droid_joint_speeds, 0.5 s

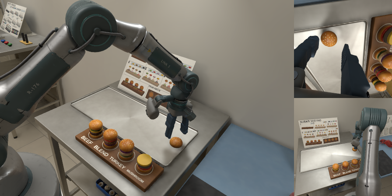R joints 58 42 86 0 59 -89, 343 -506 76, -7 11 -99, -50 85 13, 63. Torso joints 205. Base. Camera -321 -434 648, 85 4 -52, 8 -99 6

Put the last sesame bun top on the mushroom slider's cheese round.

[0.01, 0.09, -0.08, -0.01, -0.02, -0.15, 0.30, 0.000, 0.000, 0.000, 0.000]
